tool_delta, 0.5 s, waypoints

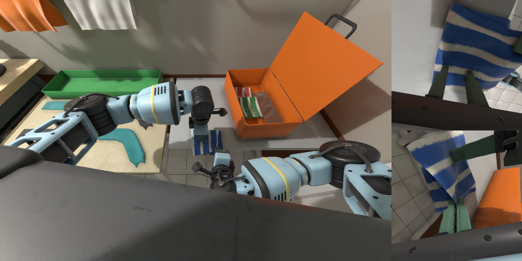R 90 495 221, 6 52 85, 6 -85 52, 3. L 20 501 297, 1 100 0, 1 0 -100, 30. Base. Head 9 57. Camera 1301, 0 84 54, 100 0 0

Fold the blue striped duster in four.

R500500499501500500511 L500500501 B500500500 E500500
